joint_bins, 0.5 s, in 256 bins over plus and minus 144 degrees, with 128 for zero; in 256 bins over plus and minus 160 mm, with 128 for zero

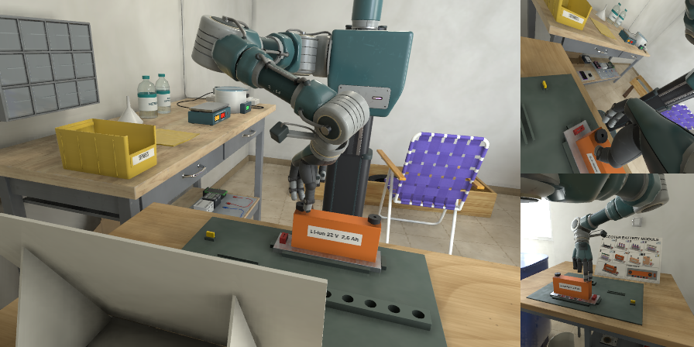R joints 96 23 -111 93 116 -100 -144, 429 -72 944, 0 1 -100, -86 -51 0, 41, tips 15 19 125, 24 75 125, 6 75 125, -10 40 66, -21 39 60. Torso joints 722. Base. Camera 1101 28 1250, -90 -26 -35, -29 96 4

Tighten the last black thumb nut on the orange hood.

127 128 128 128 127 128 126 110 128 128 128 128 128 128 128 128 128 128 128 128 128 128 128 128 128 128 128
